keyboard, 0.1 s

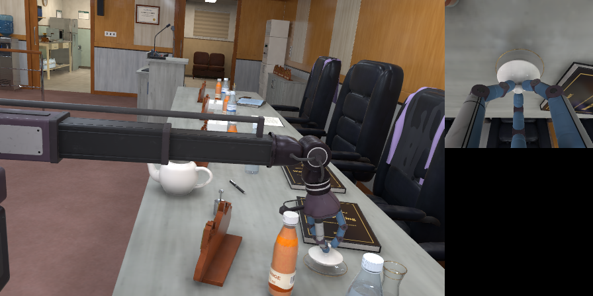R 305 475 879, 30 95 2, 41 -15 90, 15, tips 0 -16 146, 13 7 146, -14 7 146. Camera 547, 2 27 96, 100 -9 0

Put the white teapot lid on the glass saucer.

> x15
